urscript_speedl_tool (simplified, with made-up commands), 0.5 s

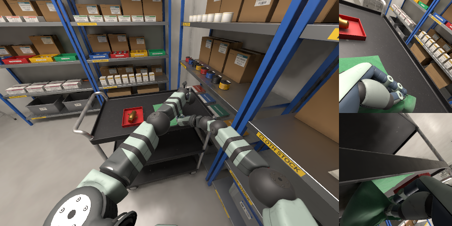R 65 452 531, -20 11 97, -85 48 -22, 0, tips 11 34 106, 19 42 105, 5 41 106, -11 38 102. L 40 419 709, 14 33 93, 93 -36 -1, 0, tips 11 -38 103, 18 -40 105, 2 -38 105, -11 -39 103. Head 32 39. Camera 1359, 0 63 77, 100 0 0

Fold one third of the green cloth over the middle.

right: speedl(in_tool([-0.010, 0.023, -0.001, -0.02, -0.03, -0.30]), a=5)
right: rq_move(255)
right: set_thumb([0.000, 0.000, 0.000])
right: set_index([0.000, 0.000, 0.000])
right: set_middle([0.000, 0.000, 0.000])
right: set_ring([0.000, 0.000, 0.000])
left: speedl(in_tool([-0.019, -0.090, -0.013, 0.02, 0.23, -0.63]), a=5)
left: rq_move(255)
left: set_thumb([0.000, 0.000, 0.000])
left: set_index([0.000, 0.000, 0.000])
left: set_middle([0.000, 0.000, 0.000])
left: set_ring([0.000, 0.000, 0.000])
set_head([0.00, 0.00])
